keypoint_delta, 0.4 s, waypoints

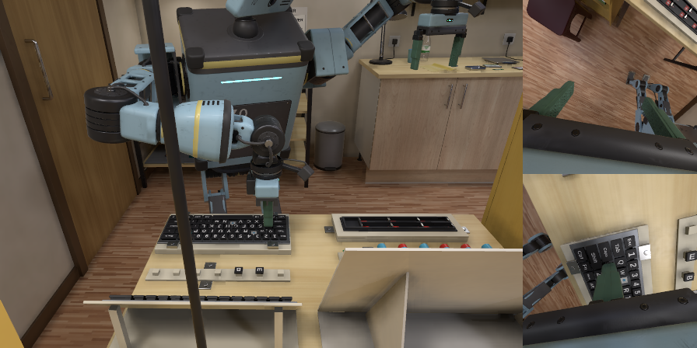R 6 464 671, 1 100 0, -3 0 -100, 0. L 457 175 969, 0 100 0, -96 0 -27, 110. Base. Camera 1357, -1 46 89, 100 2 0

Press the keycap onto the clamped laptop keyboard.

R501506500498500500498500500 L499500500 B500500500
